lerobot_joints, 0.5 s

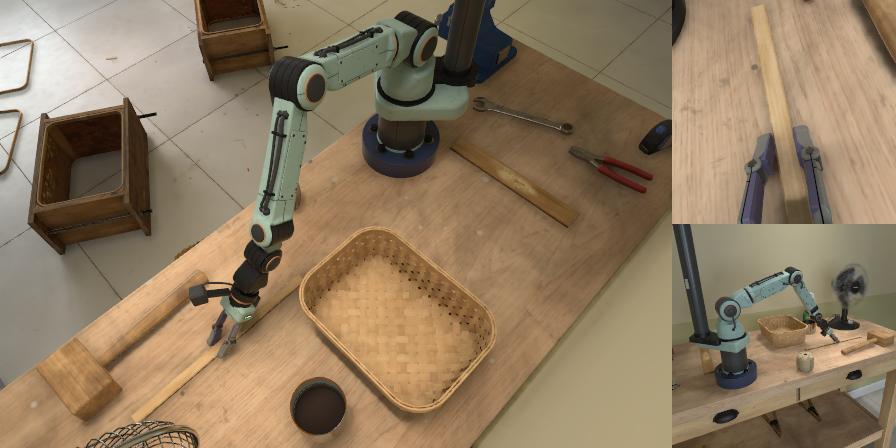R joints 41 66 15 83 16 -10 1, 462 -338 19, 47 -46 -76, -71 -71 -1, 19. Camera 752 -95 854, -54 -4 -84, -2 100 -4
{"j1.pos": 41.4, "j2.pos": 66.2, "j3.pos": 14.8, "j4.pos": 82.8, "j5.pos": 16.4, "j6.pos": -10.3, "j7.pos": 1.3, "grip.pos": 21}

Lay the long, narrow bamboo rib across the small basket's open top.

{"j1.pos": 47.3, "j2.pos": 53.9, "j3.pos": 13.2, "j4.pos": 92.2, "j5.pos": 4.2, "j6.pos": -6.3, "j7.pos": -10.5, "grip.pos": 0}
